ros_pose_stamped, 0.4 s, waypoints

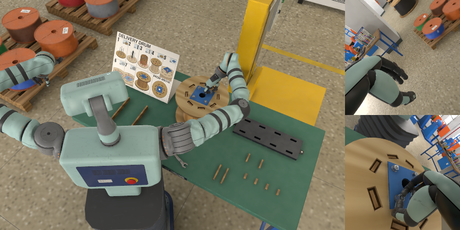R 436 -420 195, 0 -2 -100, -35 94 -2, 2, tips 15 28 90, 15 49 91, 5 38 53. L 398 375 348, 0 0 -100, -41 -91 0, 27, tips 13 -20 104, 18 -59 105, 3 -59 105. Base. Camera -466 -208 1289, 57 -1 -82, -3 -100 -1
right_pose: {position: {x: 0.4356, y: -0.4203, z: 0.1949}, orientation: {x: 0.176, y: -0.984, z: 0.009, w: 0.001}}
right_gripper: {position: 0.0024}
right_thumb: {thumb_x: 0.0150, thumb_y: 0.0284, thumb_z: 0.0898}
right_index: {index_x: 0.0153, index_y: 0.0490, index_z: 0.0909}
right_middle: {middle_x: 0.0054, middle_y: 0.0377, middle_z: 0.0526}
left_pose: {position: {x: 0.3983, y: 0.3754, z: 0.3482}, orientation: {x: 0.978, y: -0.209, z: 0.001, w: 0.001}}
left_gripper: {position: 0.0265}
left_thumb: {thumb_x: 0.0126, thumb_y: -0.0200, thumb_z: 0.1040}
left_index: {index_x: 0.0178, index_y: -0.0589, index_z: 0.1051}
left_middle: {middle_x: 0.0033, middle_y: -0.0593, middle_z: 0.1051}
base: {forward: 0.0000, left: 0.0000, turn_left: 0.000}

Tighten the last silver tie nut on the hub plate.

right_pose: {position: {x: 0.4349, y: -0.4227, z: 0.1949}, orientation: {x: -0.288, y: -0.957, z: 0.004, w: 0.001}}
right_gripper: {position: 0.0000}
right_thumb: {thumb_x: 0.0165, thumb_y: 0.0389, thumb_z: 0.0854}
right_index: {index_x: 0.0173, index_y: 0.0385, index_z: 0.0864}
right_middle: {middle_x: 0.0054, middle_y: 0.0377, middle_z: 0.0525}
left_pose: {position: {x: 0.3980, y: 0.3756, z: 0.3485}, orientation: {x: 0.978, y: -0.209, z: 0.002, w: 0.000}}
left_gripper: {position: 0.0266}
left_thumb: {thumb_x: 0.0127, thumb_y: -0.0199, thumb_z: 0.1040}
left_middle: {middle_x: 0.0034, middle_y: -0.0588, middle_z: 0.1051}
base: {forward: -0.0001, left: 0.0000, turn_left: 0.000}
